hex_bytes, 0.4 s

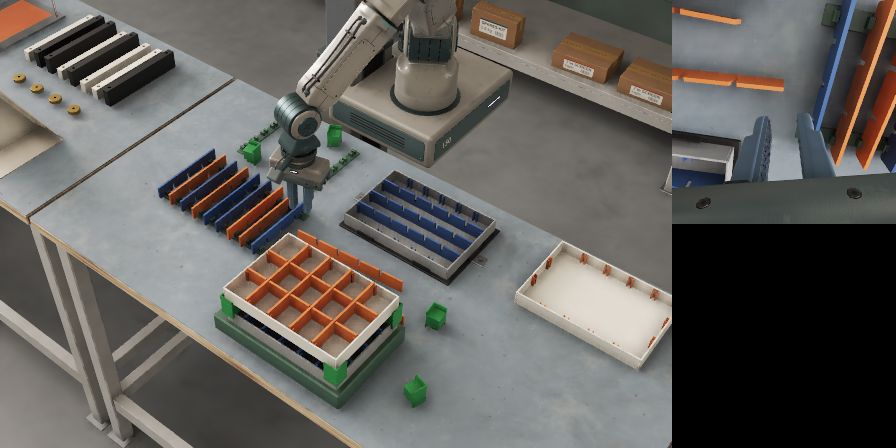R -74 1255 1348, 0 100 1, -92 -1 40, 20. Base. Camera 1345, 0 70 72, 100 0 0

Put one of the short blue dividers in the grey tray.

959A0B87B807805AEED10800800800
